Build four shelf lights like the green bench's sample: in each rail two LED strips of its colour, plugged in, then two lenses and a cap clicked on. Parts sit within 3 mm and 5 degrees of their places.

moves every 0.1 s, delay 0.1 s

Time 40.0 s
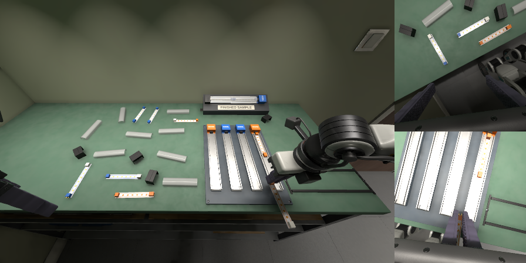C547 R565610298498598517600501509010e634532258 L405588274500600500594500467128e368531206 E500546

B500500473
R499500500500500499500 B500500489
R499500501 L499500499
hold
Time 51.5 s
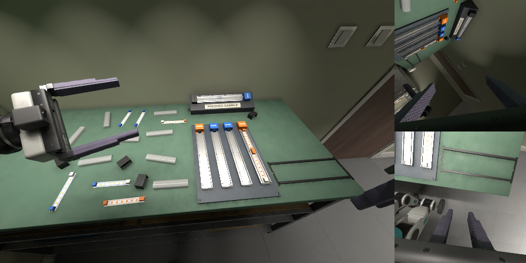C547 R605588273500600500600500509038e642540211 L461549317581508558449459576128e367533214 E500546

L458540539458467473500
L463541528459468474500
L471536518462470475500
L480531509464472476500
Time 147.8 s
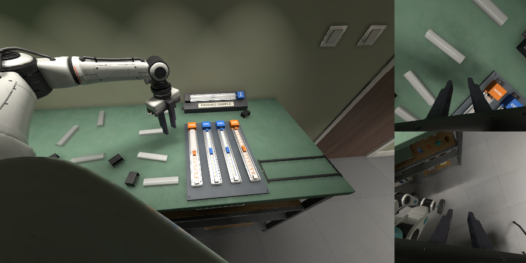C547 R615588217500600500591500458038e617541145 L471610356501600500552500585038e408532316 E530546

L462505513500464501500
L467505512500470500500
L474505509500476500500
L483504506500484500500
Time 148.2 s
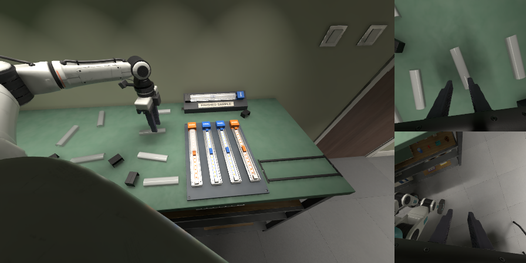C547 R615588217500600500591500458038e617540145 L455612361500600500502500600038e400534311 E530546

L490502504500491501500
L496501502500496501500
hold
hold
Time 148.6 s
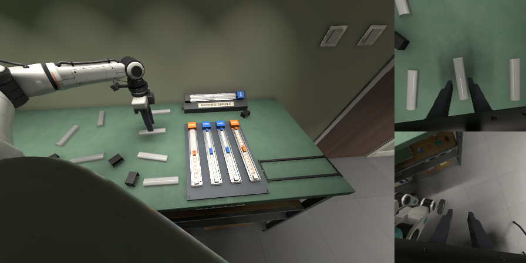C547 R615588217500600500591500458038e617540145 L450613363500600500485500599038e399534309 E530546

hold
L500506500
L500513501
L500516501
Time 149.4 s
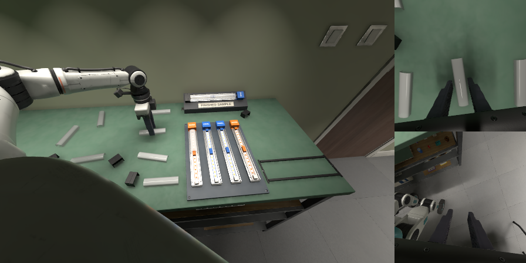C547 R615588217500600500591500458038e617540145 L450621364500600500485500599038e400536310 E530546

hold
hold
L500500500501500500462
hold
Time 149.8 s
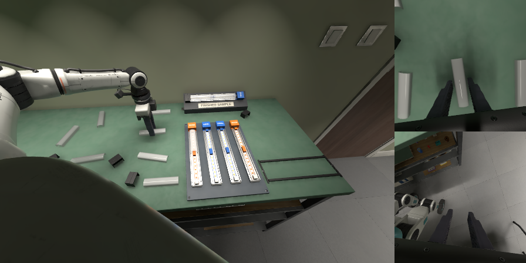C547 R615589217500600500591500458038e617541145 L450622364500600500485500599038e400536310 E530546

hold
hold
hold
hold
L500492500
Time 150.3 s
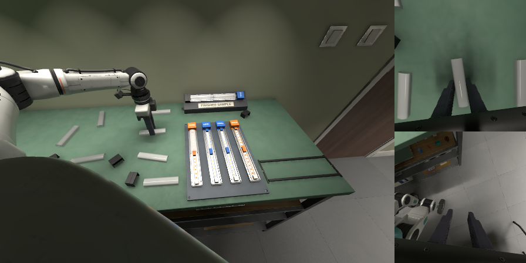C547 R615588217500600500591500458038e617541145 L450622364500600501485499599028e400536310 E530546

L502484499500501500500
L511476496499507500500
L522471494499515500500
L535476492500524500500
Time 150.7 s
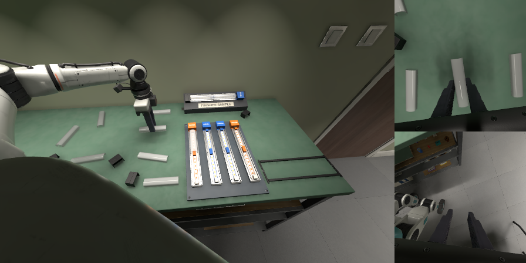C547 R615588217500600500591500458038e617541145 L453614363500600500493500600028e400535310 E530546

L544485490500530500500
L548494488500533500500e526492517
L548498487500534500500
L548499487500534500500
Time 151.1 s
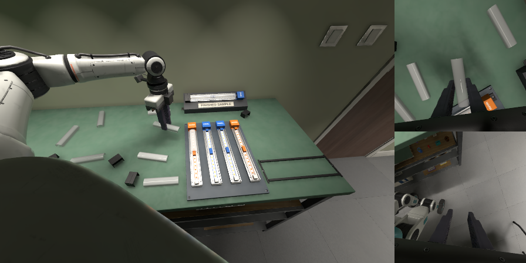C547 R615588217500600500591500458038e617540145 L472608358500600500538500593028e408531316 E530546

L549501487500533500500
L549502488500533499500
L549503488500533499500
L548504488500533500500
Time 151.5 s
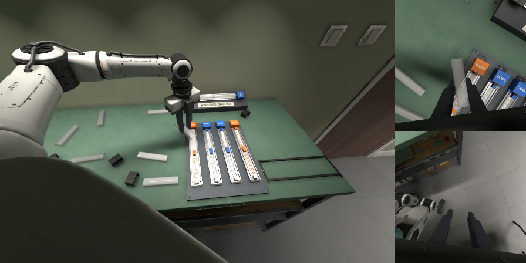C547 R615588217500600500591500458038e617540145 L493608353500600500578500562028e423531323 E530546

L547506488500533500500e539500509
L540507490500528499500e534499506
L532506492500522499500
L521504495500515500500
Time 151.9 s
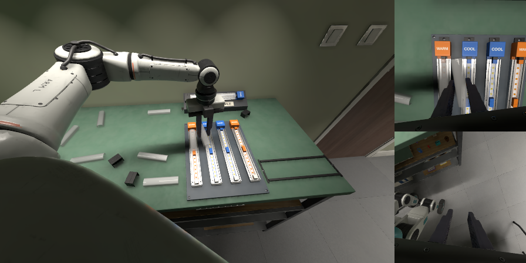C547 R615588217500600500591500458038e617540145 L512611348500600500598500521028e439531328 E530546

L512503497500509500500
L505502499
hold
hold
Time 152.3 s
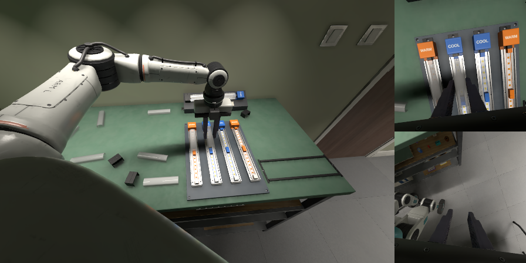C547 R615588217500600500591500458038e617540145 L517612347500600500600500510028e445532328 E530546

L500504500
L500509500
L500511500
L500509500
L500506500
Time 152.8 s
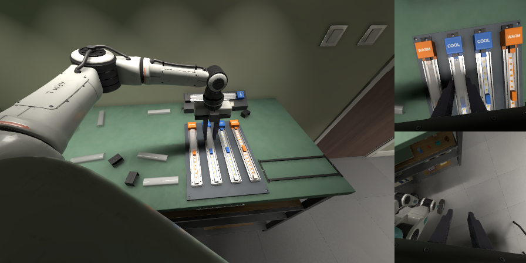C547 R615588217500600500591500458038e617540145 L517615347500600500600500510028e446534328 E530546

L500504500
L499502500
L497503500
L496503500
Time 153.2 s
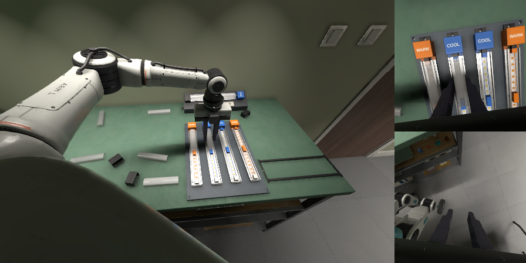C547 R615588217500600500591500458038e617540145 L517616347500600500600500510028e446534328 E530546

L495503501
L498503503
L500502505
L500503504
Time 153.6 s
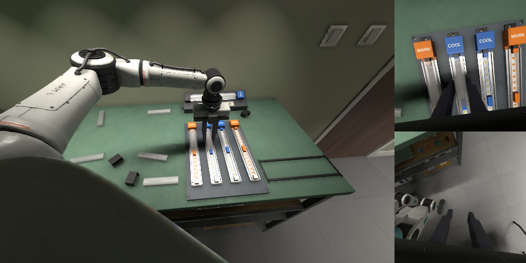C547 R615588217500600500591500458038e617540145 L517617347500600500600500510028e445535328 E530546

L500504501
L500508500
L500511500
L500514500
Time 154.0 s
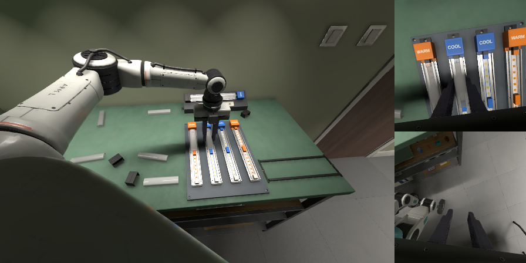C547 R615588217500600500591500458038e617541145 L517617348500600500600500510028e446535329 E530546

L500516500
hold
hold
L500510500
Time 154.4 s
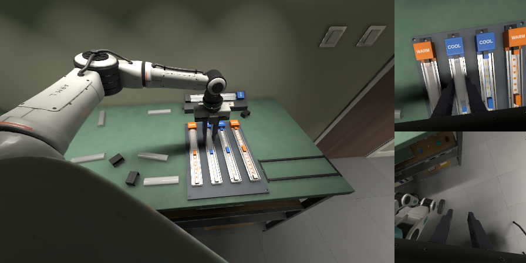C546 R615588218500600500591500458038e617541146 L517617349500600501600500510028e446536329 E530546

L500504499
L500500499
L500496499
hold
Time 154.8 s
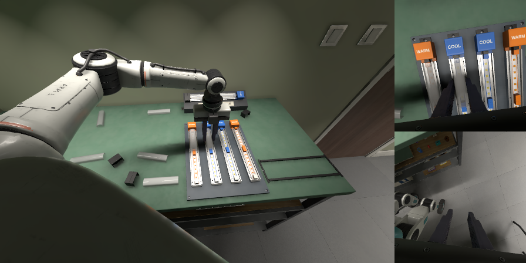C547 R615588217500600500591500458038e617540145 L517617348500600501600500510028e445535328 E530546

hold
hold
L500498499499500500510
L500499499
L500500499
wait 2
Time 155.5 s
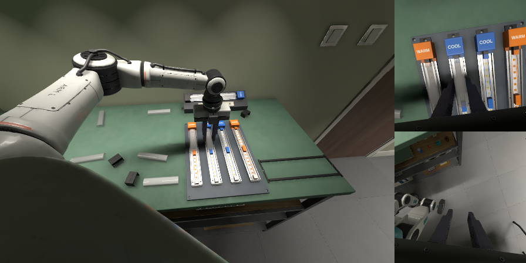C547 R615588217500600500591500458038e617540145 L517617348500600500600500510036e445535328 E530546

L500500500500500500500
hold
hold
L498493500
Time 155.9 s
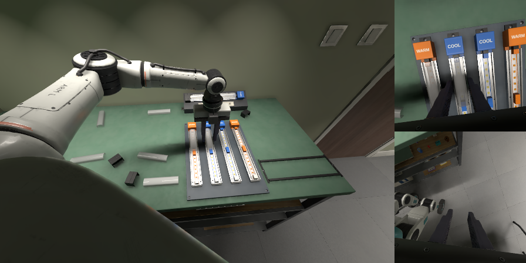C547 R615588217500600500591500458038e617540145 L517617347500600500600500510038e445535328 E530546

L494485500500498500500
L478481497500491500500e478488498
L460483493500485500500e459488494
L448489490500480500500e448491489
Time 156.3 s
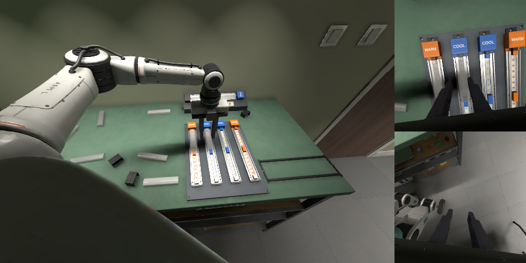C547 R615589217500600500591500458038e616540145 L512612347500600500599500516038e440533328 E530546

L443495489499478500500
L442498489499477500500
L442500489499477500500
L441501490499477501500
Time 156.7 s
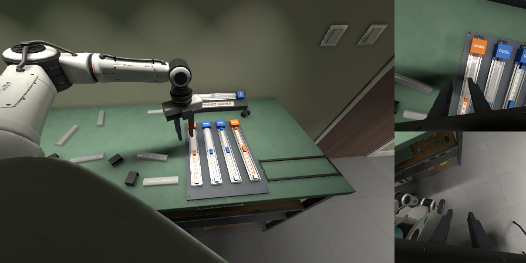C547 R615588217500600500591500458038e617540145 L489608342501600501589499546038e417530321 E530546

L441500490499477501500
L442500489500477501500
L442500489500477501500
L441500490499478500500
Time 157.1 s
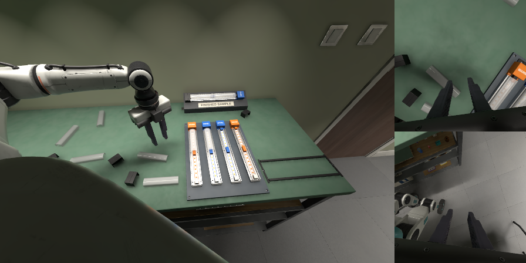C547 R615588217500600500591500458038e617540145 L463608338501600501567499574038e395534305 E530546

L441501490499478500500
L441501489499477501500
L442500489500477501500
L442501490500477501500e482509451
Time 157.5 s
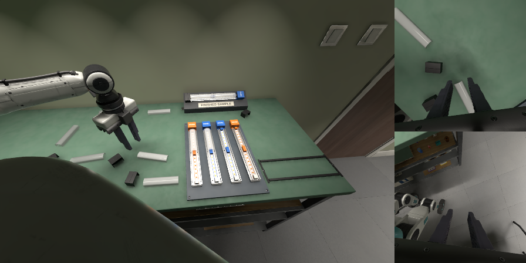C547 R615588217500600500591500458038e617540145 L437608333501600500538500593038e380537284 E530546

L442503490500477501500e487509454
L443506490499478501500e491507459
L443507490499478501500e494504463
L452507491500481500500e497504470
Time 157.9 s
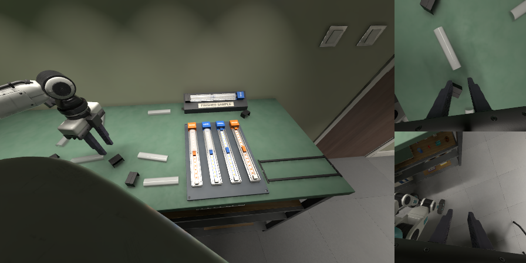C547 R615588217500600500591500458038e617541145 L412610328501600500504500600038e373541263 E530546

L462507493500486501500e498503477
L475506496500491501500
L486504498500494501500
L494502499
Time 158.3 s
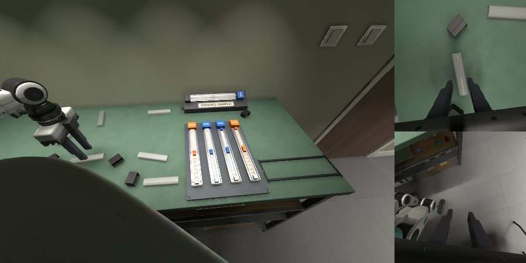C547 R615588217500600500591500458038e617540145 L395613325501600500481500598038e373542253 E530546

hold
hold
hold
L499506501
L498513501
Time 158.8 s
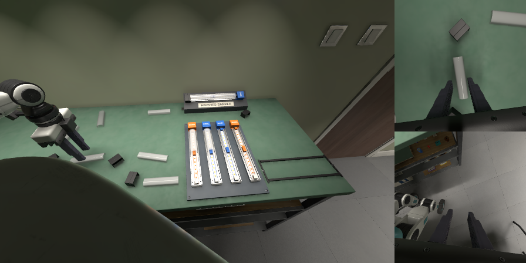C547 R615588217500600500591500458038e617540145 L393613324500600500479500598038e373542252 E530546

L498516501
L499515501
L500511500
L500506500
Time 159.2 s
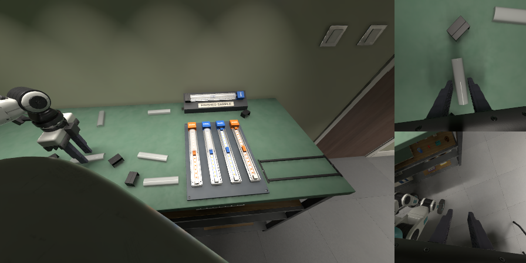C547 R615588217500600500591500458038e617540145 L392620325500600500479500598038e373542253 E530546

L500503500
L500501500
hold
L500500500500500500462
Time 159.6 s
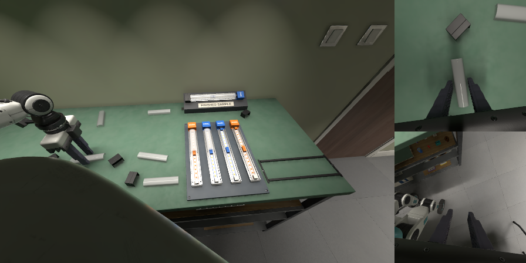C547 R615588217500600500591500458038e617540145 L392621325500600500479500598038e373542253 E530546

hold
hold
hold
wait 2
L500492500
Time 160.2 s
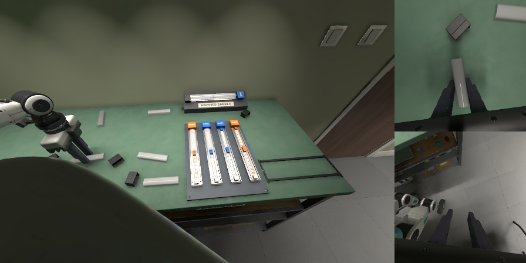C547 R615588217500600500591500458038e617540145 L392621325500600500479500598028e373542253 E530546

L502482500500501500500e500502497
L513473498500506500500e500502498
L526470497500511500500
L541476496499518500500
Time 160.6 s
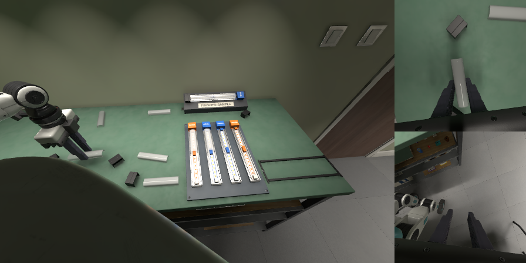C547 R615588217500600500591500458038e617541145 L396613324500600501485499599028e373543252 E530546

L553485495499524500500
L560493494500526500500e503498528
L561498493500526499500e505498533
L561500494499527499500e507495540
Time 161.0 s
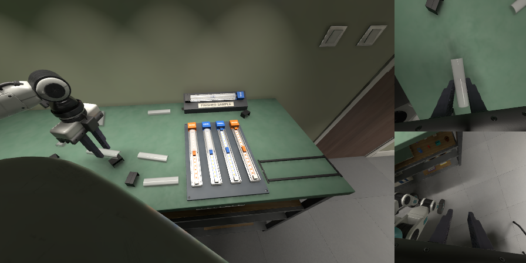C547 R615588217500600500591500458038e617540145 L419607322499600501520500598028e373541261 E530546

L562501494499527499500e513493548
L562500494500526499500e518492552
L561500494500526499500
L561500493500527499500
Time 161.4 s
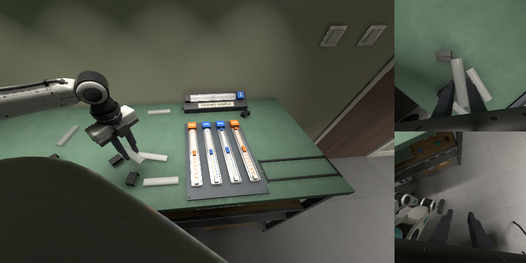C547 R615588217500600500591500458038e617540145 L446607320499600500557500582028e379537282 E530546

L562500494500527499500
L561501494500527499500e548489553
L561502494500527499500e553488548
L561504494500526499500
